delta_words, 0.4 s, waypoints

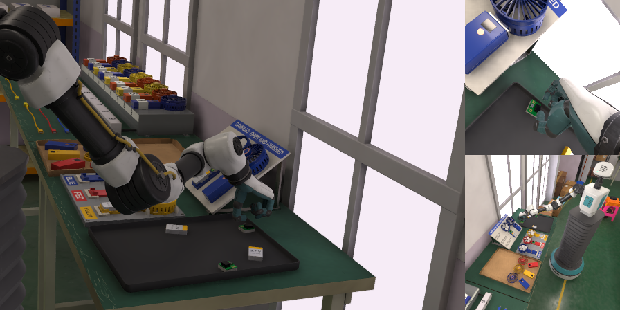R 100 616 1546, 0 100 0, 84 0 54, 14, tips 17 26 107, 17 68 107, 6 43 74, -10 40 66, -21 39 59. Base. Camera 645, 3 28 96, 100 -9 0

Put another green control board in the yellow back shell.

R down 18 tipaway 0 close 1t500500500i500500500m500500500r500500500l501500499 B500500500
